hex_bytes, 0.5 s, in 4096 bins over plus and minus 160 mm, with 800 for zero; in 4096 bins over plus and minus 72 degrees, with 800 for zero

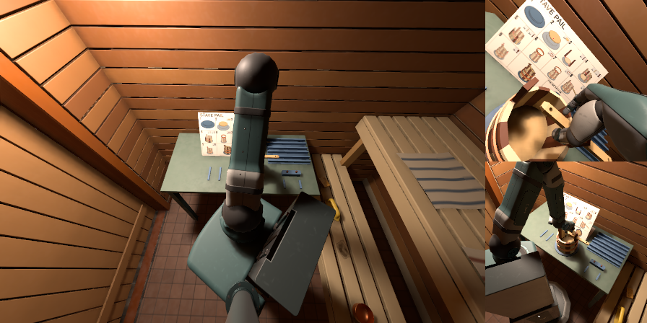R 46 758 545, 6 100 -1, 6 0 100, 19, tips 15 23 124, 15 71 125, 6 43 74. Base. Head -55 56. Camera 1746, 0 83 56, 100 0 0

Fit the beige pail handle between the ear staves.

800800800800800800EC28028438018027C2801800800800800800800800800
